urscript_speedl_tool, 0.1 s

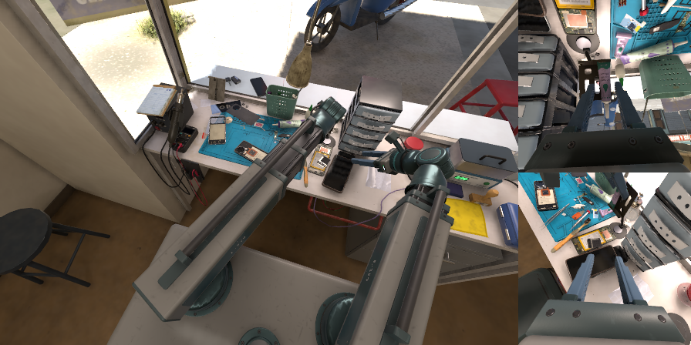R 349 618 453, -34 71 61, 83 -8 55, 40. L 252 623 646, 19 74 65, -96 0 28, 38. Camera 761, 0 84 54, 100 0 0

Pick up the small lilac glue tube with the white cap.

speedl(in_tool([0.000, 0.000, 0.000, 0.00, 0.00, 0.00]), a=5) # right
rq_move(127) # right
speedl(in_tool([0.000, 0.000, 0.000, 0.00, 0.00, 0.00]), a=5) # left
rq_move(159) # left
